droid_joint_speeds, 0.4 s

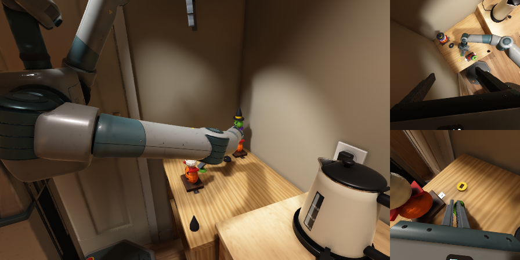R joints 71 3 -93 48 -61 83 -80, 588 80 33, -53 38 -76, 79 54 -29, 9. L joints 152 -16 147 48 33 109 139, 612 181 713, 6 -3 -100, -48 -88 0, 128. Torso joints 713. Base. Camera 253 -659 577, 36 85 -38, 92 -40 -3

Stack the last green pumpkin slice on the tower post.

[-0.01, 0.07, 0.01, 0.12, -0.04, -0.11, -0.01, 0.93, 0.00, 0.00, 0.00, 0.00, 0.00, 0.00, 0.00, 0.00, 0.000, 0.000, 0.000, 0.000]
